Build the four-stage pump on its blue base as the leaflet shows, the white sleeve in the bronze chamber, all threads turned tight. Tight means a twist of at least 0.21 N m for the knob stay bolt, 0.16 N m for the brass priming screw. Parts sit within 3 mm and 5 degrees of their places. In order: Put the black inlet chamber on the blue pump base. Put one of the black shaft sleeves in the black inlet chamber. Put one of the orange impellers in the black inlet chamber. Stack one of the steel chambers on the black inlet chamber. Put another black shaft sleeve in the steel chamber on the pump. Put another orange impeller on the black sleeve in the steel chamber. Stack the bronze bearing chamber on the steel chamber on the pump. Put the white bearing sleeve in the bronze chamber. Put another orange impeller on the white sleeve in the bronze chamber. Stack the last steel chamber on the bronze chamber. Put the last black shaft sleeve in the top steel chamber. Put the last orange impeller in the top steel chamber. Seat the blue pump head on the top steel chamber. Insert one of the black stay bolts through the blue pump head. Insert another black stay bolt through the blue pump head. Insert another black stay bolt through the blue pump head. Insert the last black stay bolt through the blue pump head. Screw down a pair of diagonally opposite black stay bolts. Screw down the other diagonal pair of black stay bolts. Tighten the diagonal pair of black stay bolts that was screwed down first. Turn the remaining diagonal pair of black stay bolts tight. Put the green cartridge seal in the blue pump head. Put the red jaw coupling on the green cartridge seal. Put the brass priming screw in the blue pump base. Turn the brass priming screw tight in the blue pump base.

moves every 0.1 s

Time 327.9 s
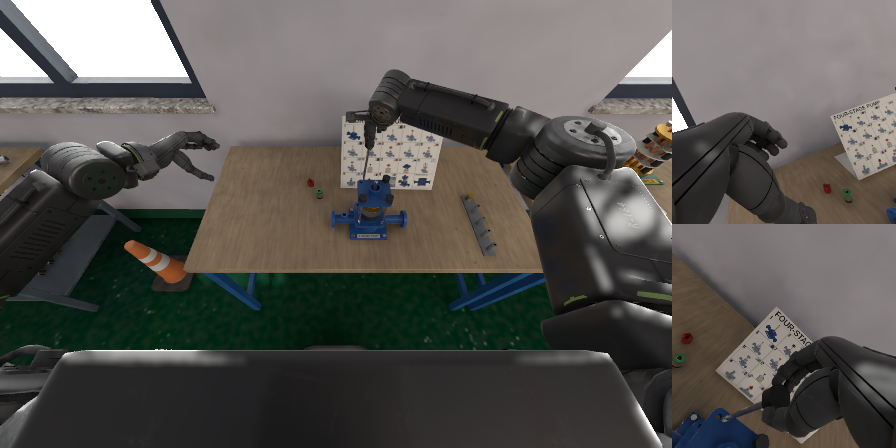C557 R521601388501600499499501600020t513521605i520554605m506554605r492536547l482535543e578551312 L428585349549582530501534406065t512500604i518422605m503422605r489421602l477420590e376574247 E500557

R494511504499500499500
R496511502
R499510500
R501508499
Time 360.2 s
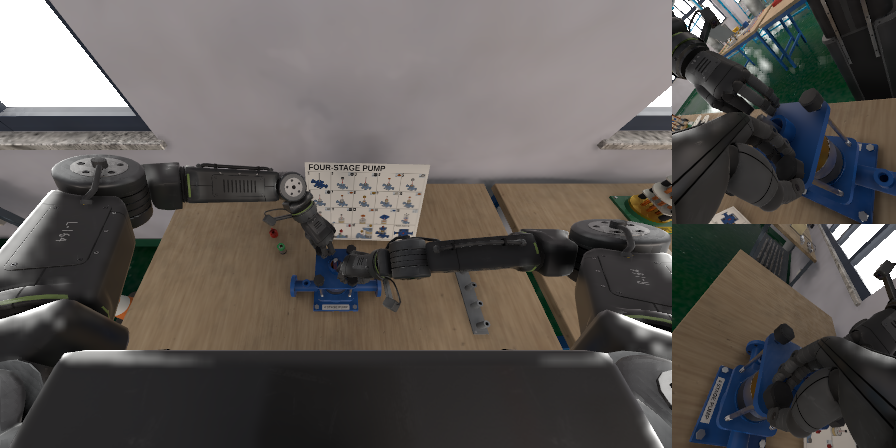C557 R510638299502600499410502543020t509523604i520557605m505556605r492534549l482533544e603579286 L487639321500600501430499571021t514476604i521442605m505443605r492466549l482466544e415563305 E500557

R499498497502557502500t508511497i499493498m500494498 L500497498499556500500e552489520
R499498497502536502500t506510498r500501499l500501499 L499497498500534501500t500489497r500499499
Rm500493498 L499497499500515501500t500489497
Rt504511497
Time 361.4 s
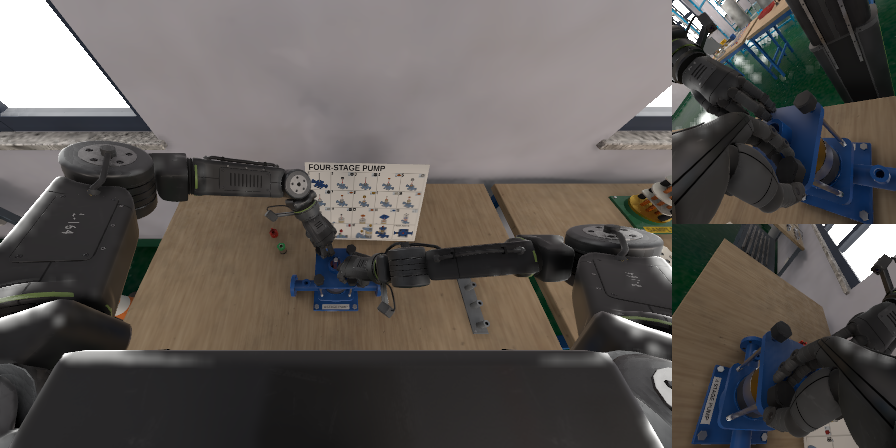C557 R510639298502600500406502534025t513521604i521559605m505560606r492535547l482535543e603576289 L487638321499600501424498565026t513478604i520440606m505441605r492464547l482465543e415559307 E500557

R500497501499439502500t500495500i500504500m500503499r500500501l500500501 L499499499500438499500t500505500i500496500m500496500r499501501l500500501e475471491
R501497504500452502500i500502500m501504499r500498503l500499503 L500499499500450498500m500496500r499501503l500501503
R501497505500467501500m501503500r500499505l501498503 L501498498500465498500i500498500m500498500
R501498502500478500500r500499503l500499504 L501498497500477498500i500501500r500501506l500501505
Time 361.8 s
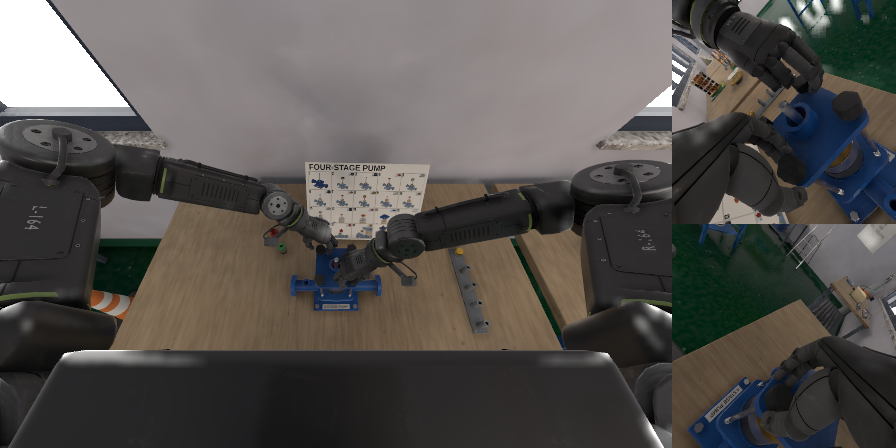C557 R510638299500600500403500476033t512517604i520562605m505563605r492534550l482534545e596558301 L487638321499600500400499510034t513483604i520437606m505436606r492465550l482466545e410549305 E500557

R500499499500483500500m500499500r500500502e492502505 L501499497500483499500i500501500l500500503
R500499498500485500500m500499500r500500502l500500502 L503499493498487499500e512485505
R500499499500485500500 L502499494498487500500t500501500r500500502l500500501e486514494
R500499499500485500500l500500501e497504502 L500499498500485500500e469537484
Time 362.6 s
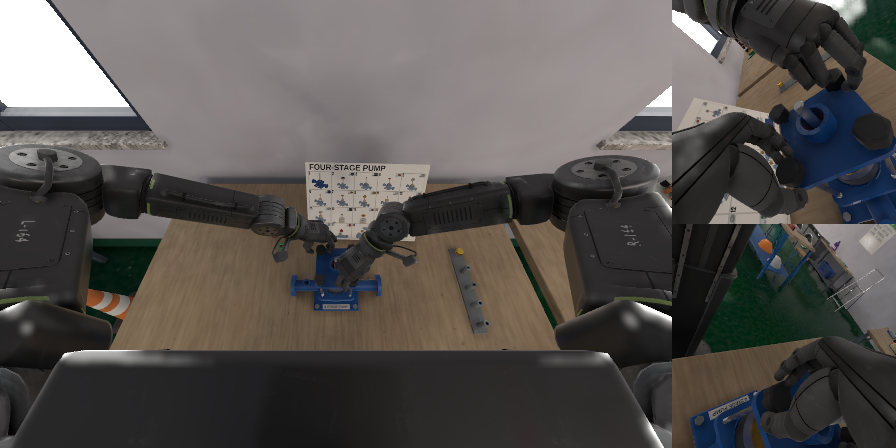C557 R510638299500600501421500439033t512516604i520562605m506562605r492533555l482533549e592560304 L488638320500600499404499471034t513484604i520437606m505437606r492466555l482467549e403558300 E500557

R500499499500440500500t500504500i500495500m500495500 L499499501501439500500t500495500i500506500m500506500
R499499499499439500500t500504500 L499498502502437499500i500506500
R498499499499471500500t500504500i499495500m500495500e476502511 L499498502502470499500t500496500i500505500m500505500e502524491
R499500499500513499500t500504500 L500499500502512499500t500496500i500501499m500500499
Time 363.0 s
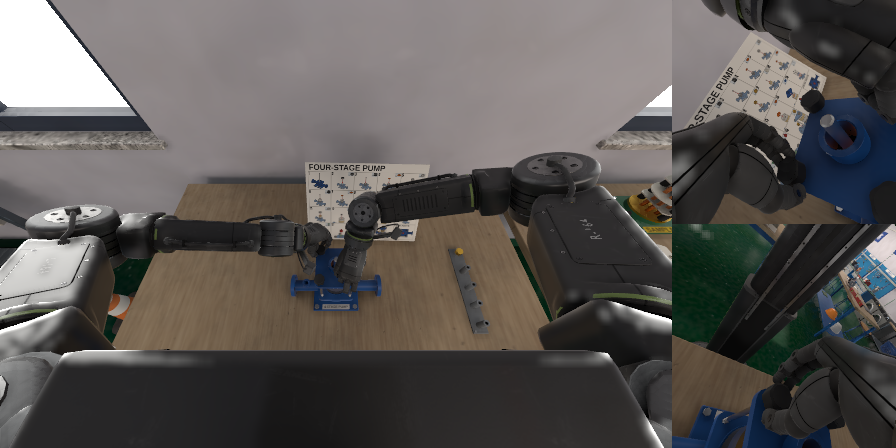C557 R510638299499600500470500405025t513519604i520557605m506558605r492534555l483533550e580563309 L488638321500600499439499421025t513479604i520442606m505442606r492466556l482467550e401576292 E500557

R501500499500547499500t501507499i499497499m500497499l500500499 L500500498501548500500t500496499i499505499m500503499r500500499e497458515
R502500498500562500500t502517495i499492497m499493497r500500498l500500498 L501500496500562500500t501488497i499509498m500506498r500500498l500500498
R502499498500559501500t504526491i499487496m499489495e536490482 L501498498500559499500t501482494i498514496m500511496
R501498498500552501500t503523492i499489497m499490496r500500497l500500498 L499497501500549499500t502482494i498514496m500513495r500500497e525448528
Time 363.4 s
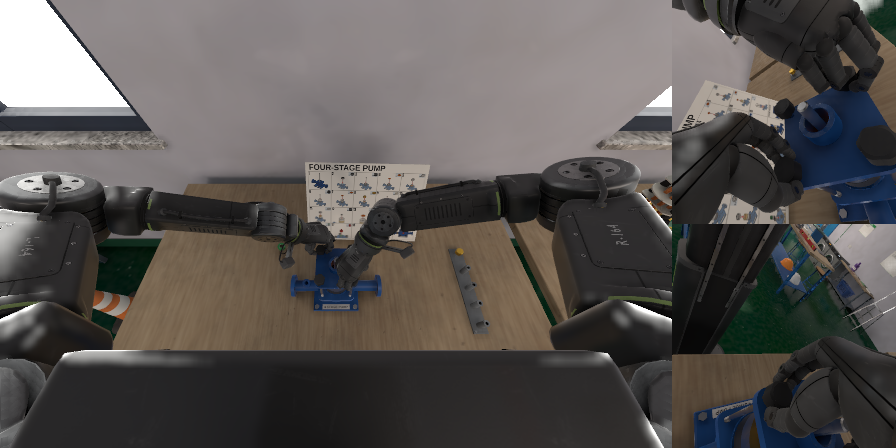C557 R510639299501600500423501436021t511523604i520556605m505556605r492534554l482533549e590561304 L488639320499600499405498468021t512476604i520444605m505442605r492466554l482467548e401560298 E500557

R501498497500544501500i498487497m500489496l500500498e522493487 L499497503501541499500m500514495l501500498e516482514
R500498496500545500500t504520493i498488496r500500498e528514477 L499497503501543499500t503483495i498510497m500513496r500500498
R499499496500552500500t504517495i498488497m500490497r500500498l500500498e532538464 L499497501500552499500t500485495m500511496r500500498l501499498
R499499497500561500500t505514496i499491497m500492497r500500498e530553455 L500497500499561499500t498487496i498510497m500509497r500500498l500500498
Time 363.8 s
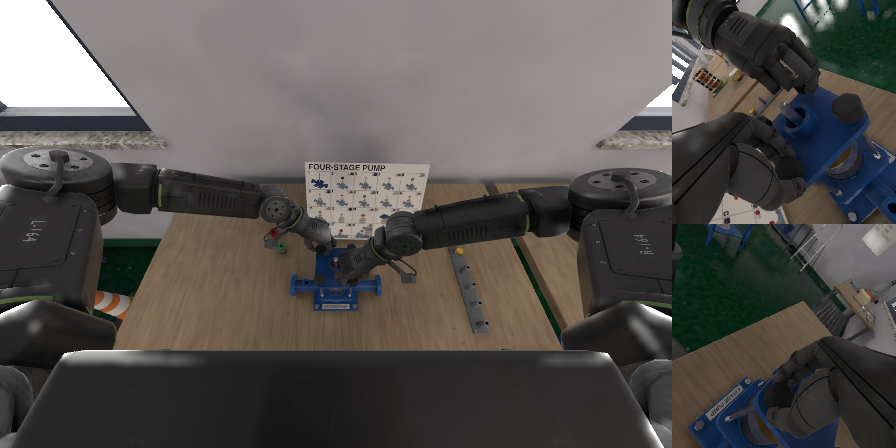C557 R510638299502600500401501484020t509523604i520555605m505556605r492533552l482533547e599564298 L487639321498600500402498519020t516475604i521443606m504443606r492466552l483467547e406558302 E500557

R500499497501567501500t507512497i499493498m500493498r500500498l500501498 L500497500499567499500t496491497i498510498m500509497r500500498
R500499498502570501500t507510498i499495499m500494499r500500498 L501497499499569499500t496493498i499509498m501508497r500500498l500500498e546513519
R500498498502571501500t507509498m500495498r500500498l500501498e492554471 L501497499499569499500t495494498m501507497r500500498e555500523
R500498499502552502500t503505499i499497499m500497499r500500499l500500499 L500497499499549499500t498496499i499504499m501504499r500500499e545488519
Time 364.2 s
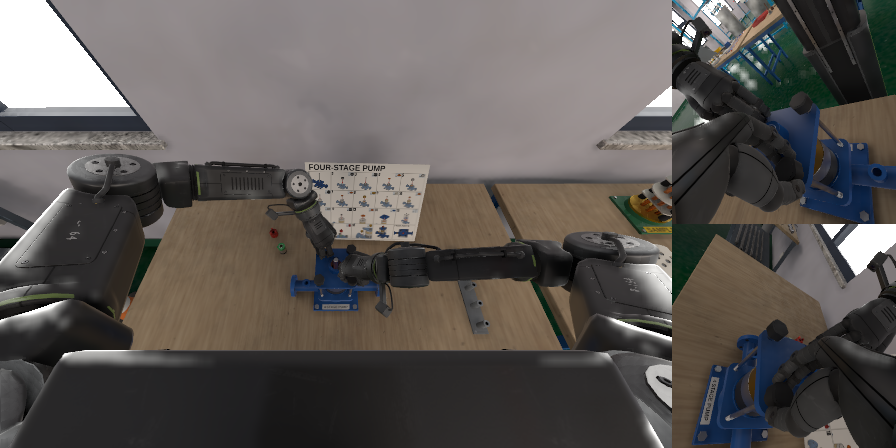C557 R510638299502600499417502556021t511523604i520556605m505557605r492533549l482534545e603583285 L487639321500600500442500582021t514477604i521444606m505443606r492466549l482467544e419563307 E500557

R500499499501510502500t498500500i500499500m500499500r500500501l500499501 L500497500500508500500t502498500i500499500m499500500r500500501l500500501
R500499498501469501500t497499500i500500499m500500499l500500501e509472512 L500498500500468500500t503499500i500497500m499499500e481488495
R500499498500443500500t498498500m500501500l500500501 L499498499500443501500t502500500i500497500m499498500
R499499498500435500500t499498500i500501500m500501500 L498499499500435500500t501501500i499497500m500497500e459486485
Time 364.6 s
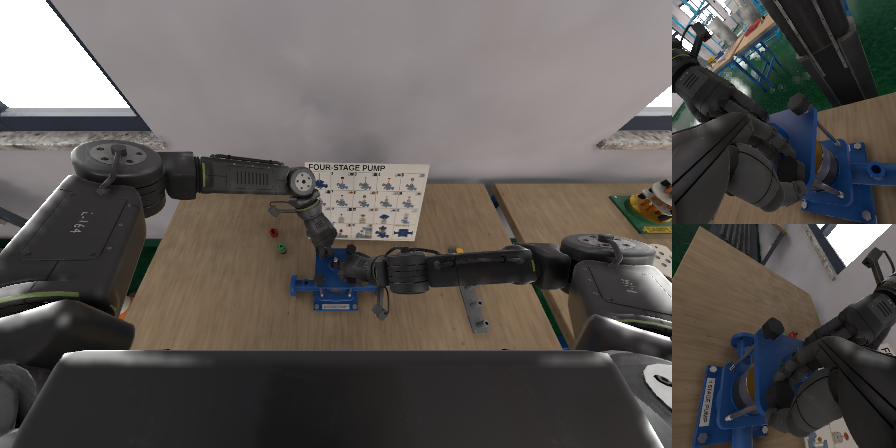C557 R509639298501600500412501547024t510522604i520558605m505560605r492533550l482534545e603580286 L487638321499600500433499574024t515478604i521441606m504441606r492467550l482467545e418559308 E500557

R500498500500435501500t499497500i500502500m500501500 L499499498500435500500i499497500m500497500
R500497502500442502500t501495500i500504500m500503499r500500502l500500501 L500499498500441499500t499505500i499496500m500496500r500500502l500500501e480471493
R501497504500457502500t502496500i500504500 L500498498500455498500t498505500i500498500m501498500l500500503
R500497504500472501500l500500501 L501498498500470498500
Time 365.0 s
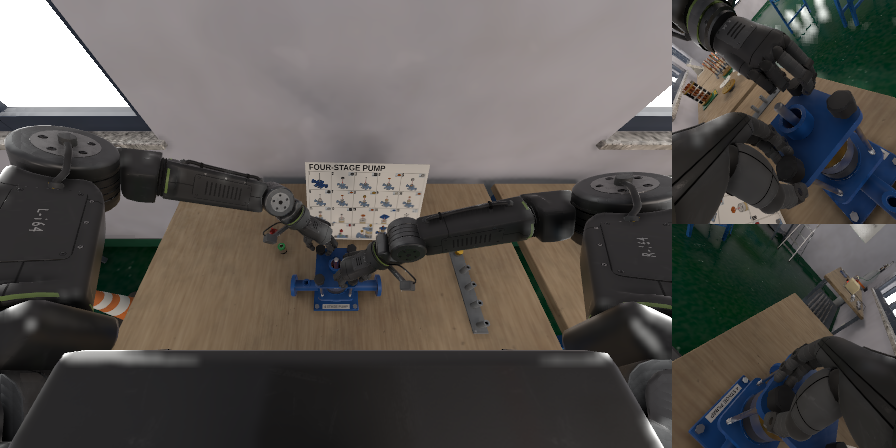C557 R510639299501600500402501481032t510517604i520561605m505562605r492533551l482534546e598561300 L487639321499600500401499516032t515481604i520437606m504437606r492467552l482467546e410551305 E500557

R500498501500481500500t502499500r500500502l500500501 L501498498500480499500m501500499r500500502l500500503
R500499499500484500500r499500503l500499503 L501499497500485500500t499501500
R500499498500485500500 L504499492498488499500t499501500r500500502e507491503
R500500499499485500500l501499503e493502505 L502499494499487499500l500500501e479524489
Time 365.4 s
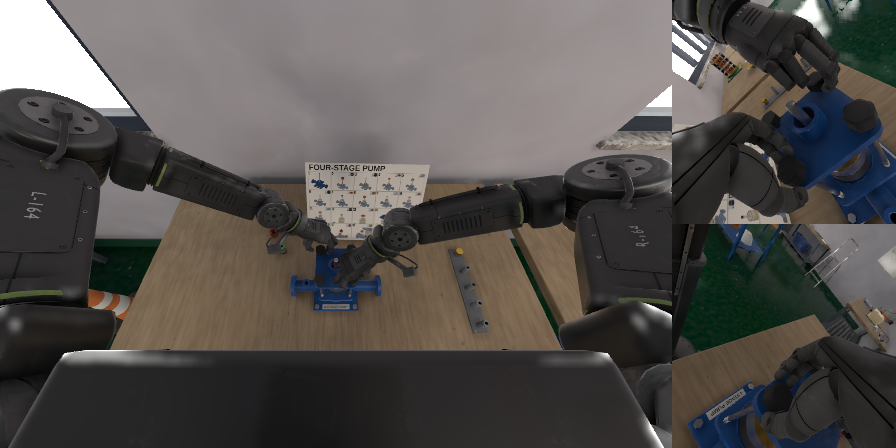C557 R510638299500600501408500461034t512516604i520562605m505563605r492533554l482533548e594559302 L488638321500600499400500495034t513483604i520437606m505437605r492467554l482467549e414542307 E500557

R500499499500486500500r500501501 L499499499500485500500r500500502e465542481
R498499499500486500500 L496499503502483501500
R498499499500484500500 L496500502502482501500e476535482
R500500498500470500500 L499501499501470501500e478549476
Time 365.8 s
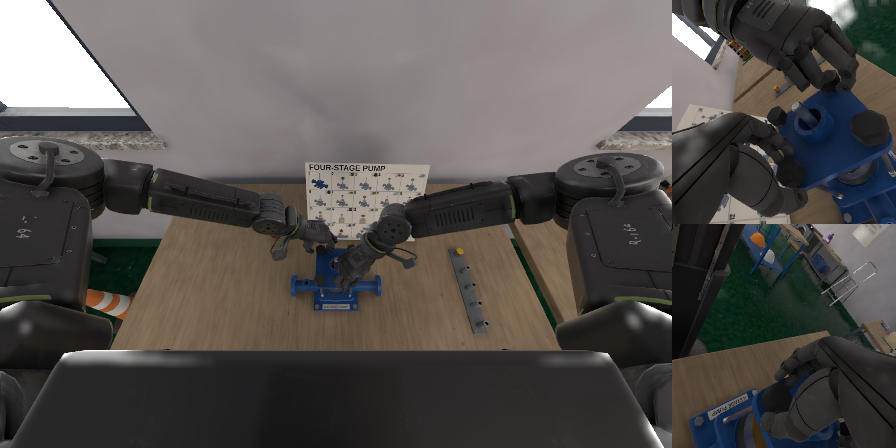C557 R510638299500600500416500446034t512516604i520562605m505563605r492534555l482533550e592559304 L488638321500600499402500478034t513484604i520437606m505437605r492467555l482467550e405555301 E500557

R501500499500453500500t500501500i500498500m500499500 L501501499501453501500t500498500i500504499m500502500
R500499499500439500500t500504500i500495500m500496500 L500499501501439500500t500495500i500507499m500504500
R498499499499438500500e452504521 L499498502502437499500m500504500
R498499499499471500500t500504500i500495500m500496500 L498497502502470498500t500496500i500505500m500505500
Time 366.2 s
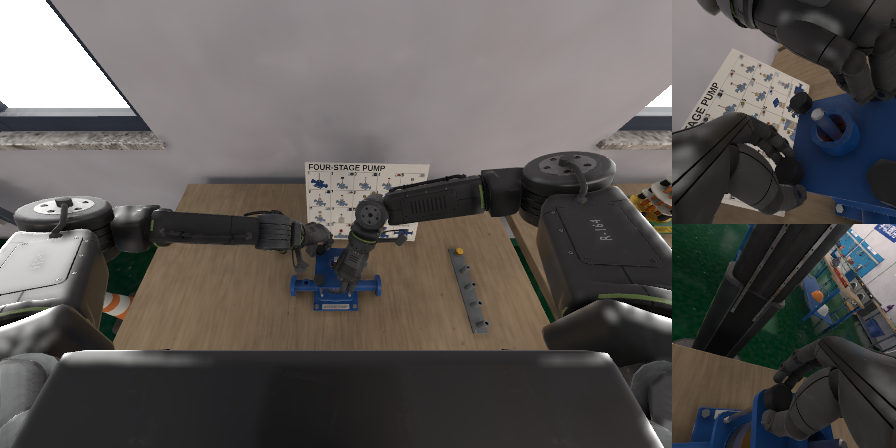C557 R510638299499600500461500408028t512519604i520559605m505560605r492534555l482533550e581562309 L487638321499600498431498428027t513480604i521442605m505440605r492467555l482467550e400574292 E500557

R499499499500514499500t500501500m500496500 L499499500502512499500t500499500i499500500m500502500e497490502
R501500499501548499500t500499500m500496500 L500500498501547500500t500492498i499504499m500503499r500499499
R503500499501562500500t501511498i499495499m500496499r500500499l500500499 L502500497500562500500t502480494i498510497m500508497r500500498l500500498
R502499498500560501500t503525492i498488496m500491496r500500497l500500498e537489482 L502498498500560499500t503471488i498517495m500513494r500500497l501500498
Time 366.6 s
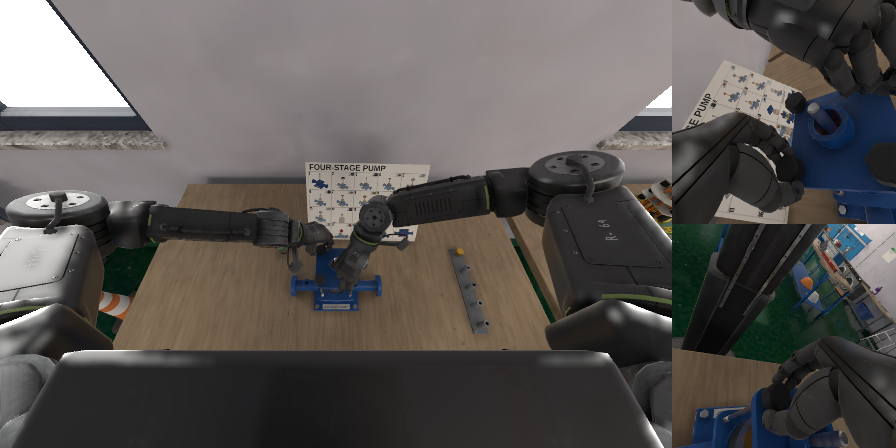C557 R510639299501600501435501424024t512520604i520556605m505556605r492534555l482533550e587561306 L488639320499600499413498452022t512476604i520441605m505442605r492466555l482467549e400567295 E500557

R502499498500552501500t504533486i498483494m500487494 L500497501500551499500t504475489e524450528
R501498497500545501500t504527489i498484494l501500498e521493487 L499497502501542499500t506474490m500515495r500500498l501499498e515484514
R500498496500546501500t504525491r500500498l501500498e527516477 L500497501501544500500t506476491i498514496m499513495r500500498l500500498
R499498496500552501500t505522492i497486495m499489496r500500498e533539464 L500497499500552499500t503479492i497514496m499512496r500500498
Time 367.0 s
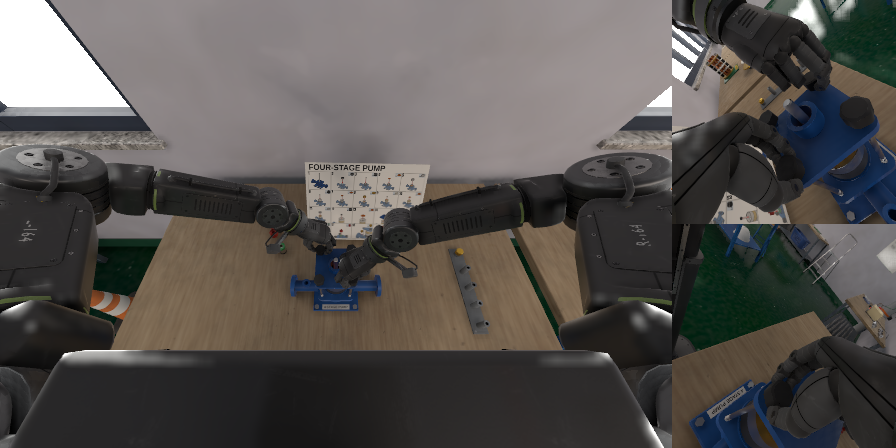C557 R510639299501600500404501471019t510524604i521555605m505557604r492534552l483533547e595559301 L487639321498600500400498505020t514475604i521442605m505443605r492466552l483466547e405557301 E500557

R499499496500560501500t506517495i497490497m499492497r500500498l500500498 L501498499499560499500t501484495i498512497m500509497r499500498l500500498
R500499497500566501500t507514496i498492498m500493498r500500498l500500498 L501498498499565499500t500488496i498511497m501508497r499500498
R500498498501569501500t508511498i498493499m501495499r500500498 L501497498499567499500t500490497i498510498m501506498r500500498l500499498e547512520
R500498499502571501500t507510498i499493499r500500498l500500498e492555472 L500498497499569499500t499491497i498509498m501505498r500499498e555498523
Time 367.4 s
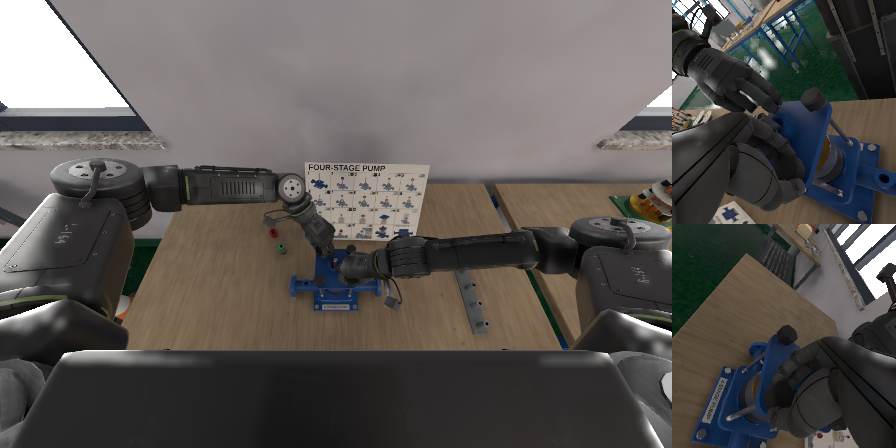C557 R510639298502600499408502539021t510523604i521556605m505557605r492534550l482533545e603578287 L487639321499600501428499569021t514476604i521442606m505443605r492467549l482466545e414564305 E500557

R500498498502561501500t507509498i498492498r500501498l500501498 L500497498499559500500l500499498e554487522
R499498498502541502500t505507498i498492498m500495498 L499497498500538500500i499507498
Rt503506498i498493498 Lt501490498r500499499
Rt502506499m500495498r500501499l500501500 Lt501492498i499505499m500504499
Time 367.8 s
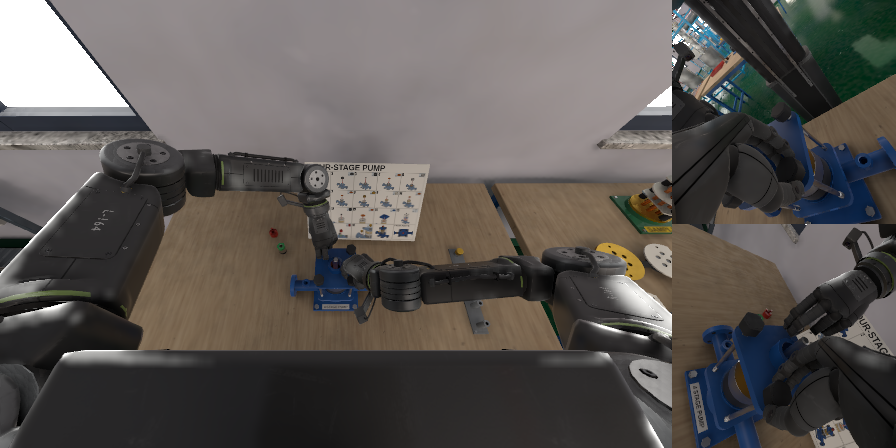C557 R510638299500600499441500581022t513523604i520557606m505557605r492534548l482534543e599589283 L487638321500600500472500596022t513477604i520443605m505443605r492466548l482465543e427561311 E500557

Rt502508498i499491497m500494498 Lt501490498m500505499
Rt502512497i499489497m500492497 L499498499r500499499
R499498498500498500500t502510498i499491498m500494498 L499498499500498500500t500492498i500505499m500504499
R499499498500480499500t501504499i499497499m500498499 L499499499500481500500t500497499i500502499m500502499e488498497
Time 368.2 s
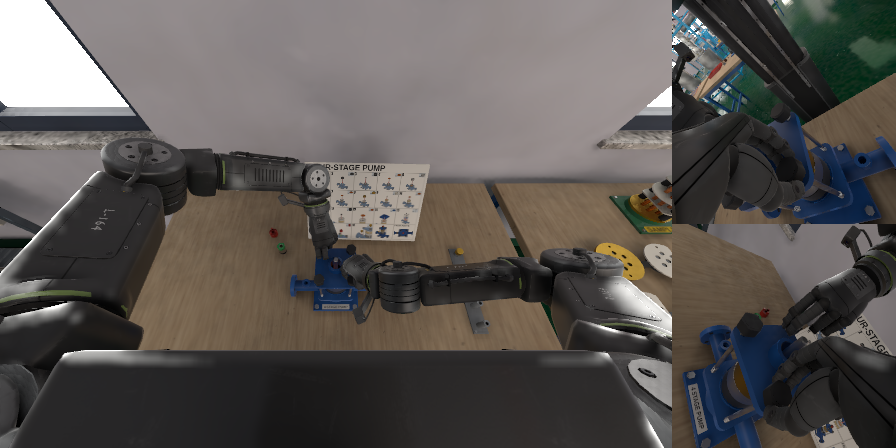C557 R510638299500600500441500581021t513523604i521557606m505557605r492535548l482535543e599589282 L487638321500600500471500596022t513477604i520442606m505442605r492464547l482465543e427560311 E500557

R499499498500458499500t500499500i499501500m500501500 L499499498500459500500t500501500i500500499m500500499r500501500
R499499497500441500500t500498500i500502500m500502500e516449521 L499499498500442500500t500502500i499499500m500499500
R499499498500434501500t500497500i500502500m500502500 L498499499500434500500t500502500i499498500m500498500e455491484
R500498499499435502500t500497500i500502500m500502500 L499499499500434499500t501502500i500497500m500497500
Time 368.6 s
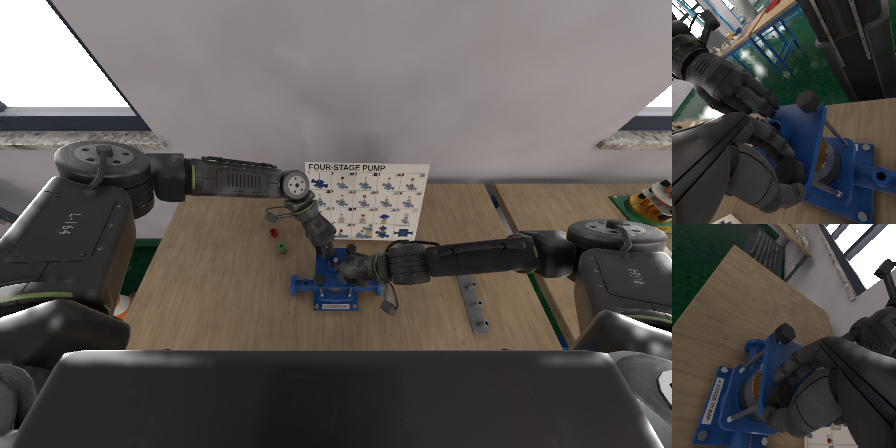C557 R509639298502600500404502529026t513521604i520559606m505560605r492535548l482535543e603577289 L487638321499600500421499561027t513479604i520440605m506440605r492465547l482465543e416559307 E500557

R501497501499438502500t500496500i500504500m500503500 L499499499500437499500t500504500i500496500m500496500
R501497504500450501500 L500498499500448498500i500497500m500496500e487470496
R500497505500464501500t500497500i500503500m500501500r500498502l500500501 L500498498500462498500t500503500m500499500r500500501l500500501
R500498503500476500500i500501500r500499505l501498503e486487513 L501498498500475498500r500501505l501502502
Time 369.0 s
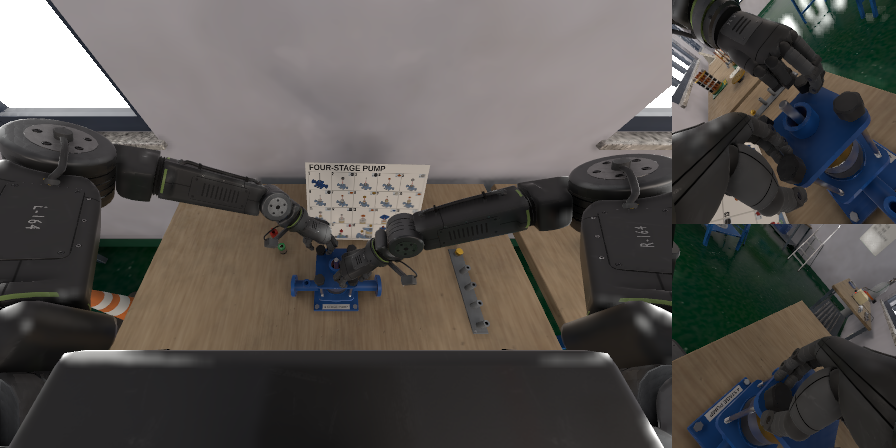C557 R510639299500600500403500474033t513517604i520563606m505563605r492534548l482535544e596558301 L487639321499600500400499508034t513483604i520437605m506437605r492465548l482465543e410550305 E500557

R500499500500482500500r500500504l500498505 L502499497500481499500r500500504l500501504
R501499498500484500500r500500503l500499503 L504498493499485499500t500501500i500501500r500500503l500501503e511480505
R501499498500484500500r500500502e497505502 L503498493499486500500r500500502e486515493
R500499499500484500500t499500500l500500501 L500499497500485500500l500500503e469539483
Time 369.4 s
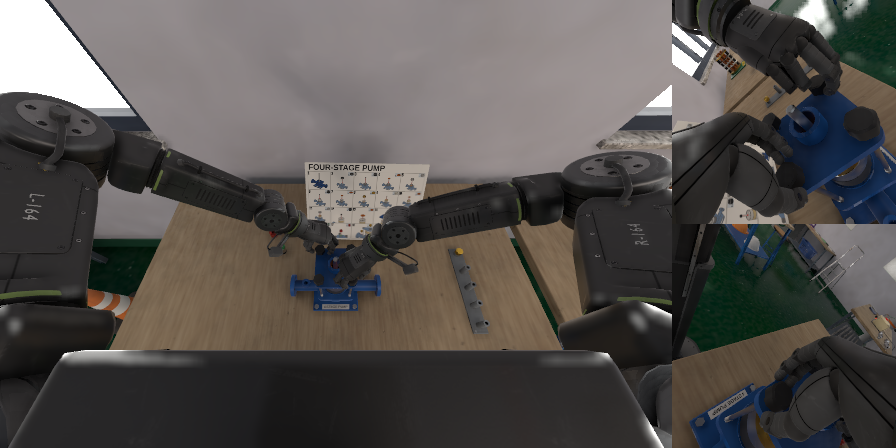C557 R510638299500600500410500456033t513516604i520563606m505562605r492534553l482533547e593558303 L488638320500600499400500491034t513484604i520438605m506437605r492466552l482467547e412543307 E500557

R498499499500484500500r500500502 L496500502501483501500r500500502
R497499499500483500500 L495500503501481500500e474537481
R499500498500469500500r500500502l500500501 L498500500501469500500r500500502l500500501
R501500499500453500500t500501500i500497499m500498500l501500502 L501500499501453501500t500498500i500502500m500502500r500500502l501500501
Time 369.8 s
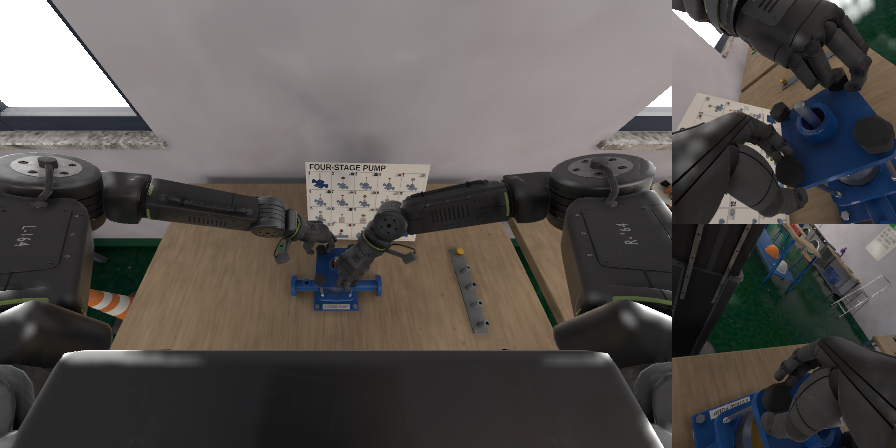C557 R510638299500600501425501434033t512516604i520563606m505562605r492534555l482533549e591560304 L488638320499600499406499465034t513484604i520438605m506437605r492466554l482467549e403558300 E500557

R500500499500440500500t500504500i500494499m500495500 L501499500501439500500t500495500i500505500m500505500
R499499499499439500500i500494500e453506520 L499498502502437499500
R499499499499471500500t500504500m500495500 L499498502502469498500t500496500i500505500m500505500
R499499499500513499500t500503500i500497500 L500499500502512499500t500499500i500501500m500501500e499490503
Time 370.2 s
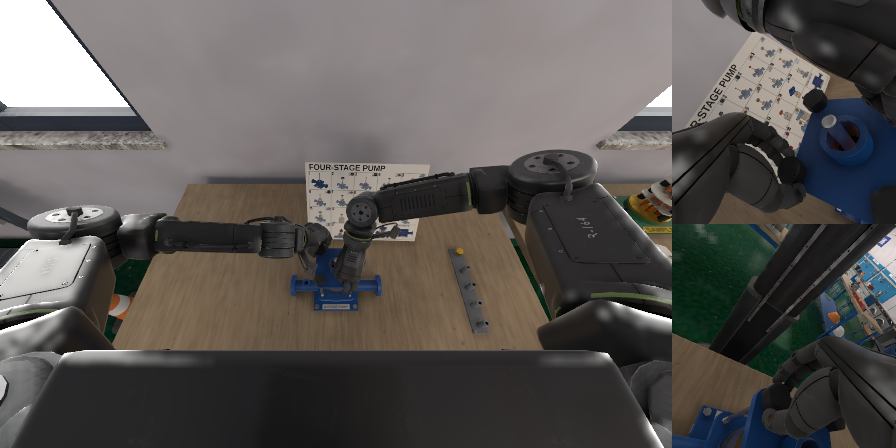C557 R510638299500600500469499405025t513519604i520557605m505557605r492534555l483533550e579563309 L488638321500600499438499421025t513479604i520442606m506442605r492466555l483467550e401576292 E500557

R501500499500548499500i500499500m500499500 L501500498501548500500t500493499i500505499m500503499
R502500498501562500500t501514497i499494498m500495498r500500498l500500498e541492481 L502500496500563500500t501482495i499510497m499508497r500500498l500500498
R502499498500560501500t503524492i498489497m500490496 L500498498500559499500t503474490i498515495m499513495e521434532
R501499498500552501500t504525491i498488496m500489495r500500497 L499497501500550499500t503478492i498513496r500500497e523451526
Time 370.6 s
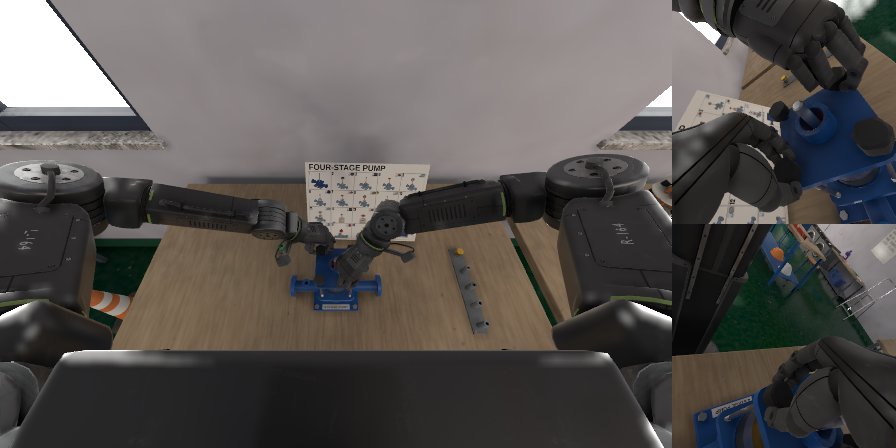C557 R510639299501600500418501443021t511523604i520556605m505556605r492534554l482533548e590560304 L487639320499600499403499476020t511476604i520444605m504442605r492466553l482467548e402560298 E500557

R500498497500545501500t504523492i498487496m500487495l500500498e523496486 L499497503501542499500t505478492m500514495l500500498e515486512
R500498496500545501500t504520493m499488495r500500498e528516476 L500497502501544500500t503481493m501513495r500500498
R499499496500552501500t504517495i498488497m499490497r499500498l501500498e532538464 L500497501500552499500t500483494i498512497m501511496r499500498l500500498
R500499497500560501500t505514496i499492498m499492497r499500498l501501498 L500497500499560499500t497486496i499511498m501509497r499500498l500500498
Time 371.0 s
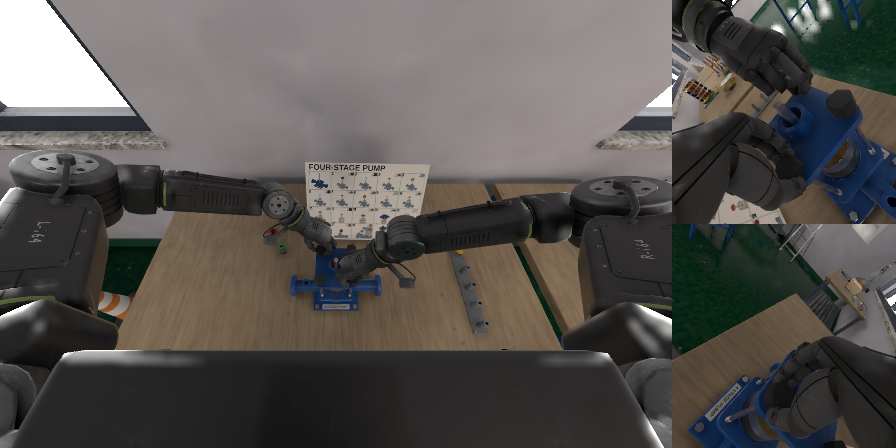C557 R510639299501600500400501493020t510522604i520555605m504556605r492534551l483533546e599564298 L487639321498600501404498528020t516475604i520442605m505443605r492466551l482467546e407559302 E500557

R500499498501566501500t506512497i499494499m500493498r500500498 L500497499499565499500t497488496i499510497m500508497r500500498
R500498498501569501500t506510498i500495499m501494498r500500498l500500498 L500497498499568499500t496489497i498510498r500499498l500499498e545510519
R500498498502571501500t506508499r500501498l500500498e491555471 L500497498499569499500t497491497i498508498m500507498r500499498e554501522
R500498499502551501500t503504499i500497499m500497499r500500499l500500499 L500497499499549500500t499495499i499504499m501504499r500500499l500500499e544491518
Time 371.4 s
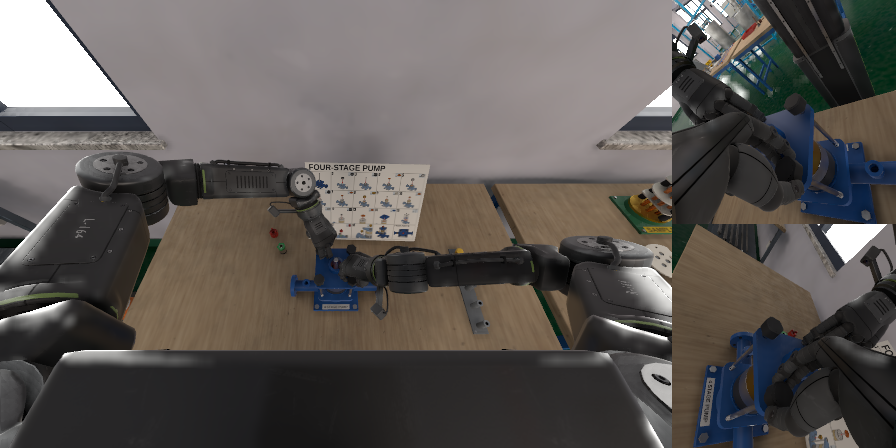C557 R510639299501600499423502564021t512523604i521556606m505557605r492534549l482533544e603583285 L487639321500600500450500587021t513476604i520443606m504442606r492465549l482466544e419563307 E500557

R500499498502510501500t499500500i499499500m499499500r500500501l500500501 L500497499500508500500t502499500i501500500m500501500r500501501l500501501
R500499498501469501500t498499500i499500500m499500500 L500498499500468501500t502500500i501498500m500499500e479490494
R500500498500443500500t498499500i499501500m499501500 L499498499500443501500t501500500i500498500m500498500
R499499498500435501500t499498499i500501499m500501499e499439537 L498499499500436500500t501501500i500497500m500497500e459486485
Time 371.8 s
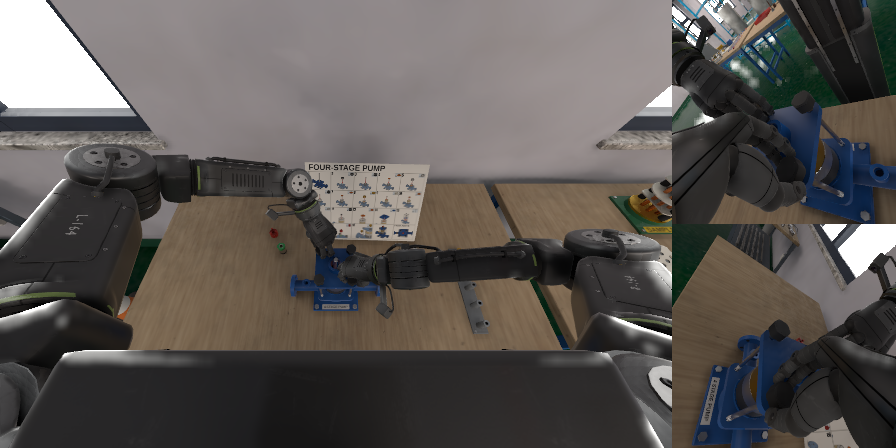C557 R510639298502600500408502538025t511521604i520558606m504560606r492534550l482533545e603580286 L487639321499600500427499568025t514478605i521441606m505441606r492466550l482467545e418560308 E500557

R500498500499436501500t499497499i500502499m500501499 L498499498500436500500t501502500i500497500m500497500
R500497502500442501500t500495500i500505500m501504499r500500502l500500501 L499498498500441499500t500505500i500496500m500496500r500500502l500500501
R501497504500456501500t501496501m501504500r500499502l501499502 L500498498500454499500t499505500i499498500l501501502e491470498
R500497504500469501500t502497501m501502500r500499502 L501498498500467498500t498504500m500499500l501501502
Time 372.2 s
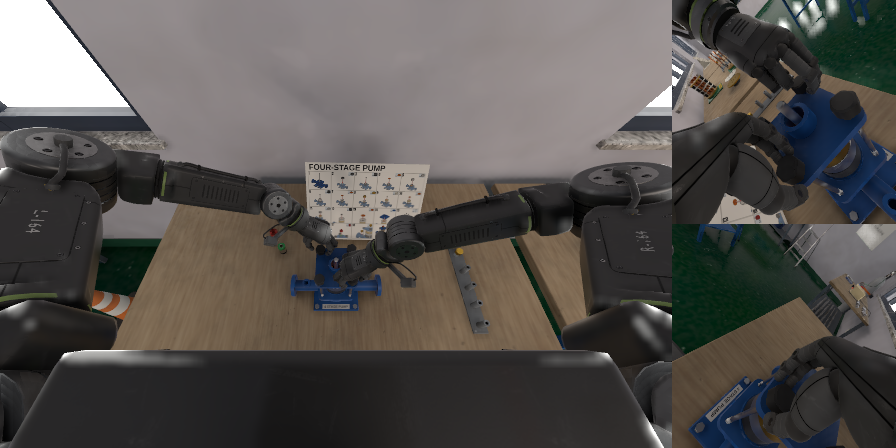C557 R510639299501600500403501477033t511517604i520562606m505563605r492533552l482533547e597560300 L487639321499600500401499511033t514482605i521437606m505437606r492467551l482467547e409552304 E500557

R500498502500478501500r500500502l500499502 L502499498500477499500r500500502l501501502e517466509
R500499500500481500500r500500502 L504499493498482498500e509481505
R501499499500482500500t501500500e495502504 L502499495499483499500r500500502l500500501e485516491
R500499498500482500500r500500502l500500501 L500498497500482500500r500500502l500500501e468538481
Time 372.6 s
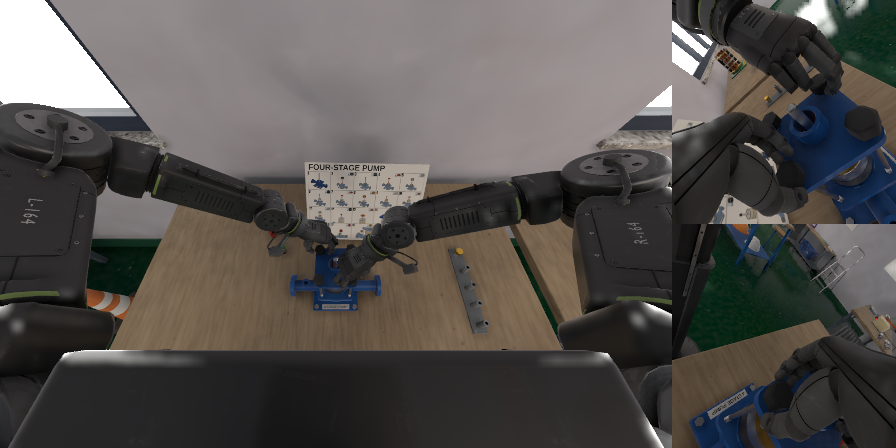C557 R510639299500600500411500455034t512516604i520563606m505563605r492533554l482532548e592558303 L488638320500600498401500490034t513484605i520437606m505437606r492467553l482468548e410546306 E500557

R498499498500481500500 L497499501501480501500
R498499498500471500500 L496500501501471501500l500500501e473548475
R499500499500456499500i500499500l500501501 L498501500501456501500t500499500i500502500m501502500r500499501l500499501e478557471
R500500499499443500500t500505500i500494500m500495500 L500500500501442500500t500495500i500506500m501506500l500499501
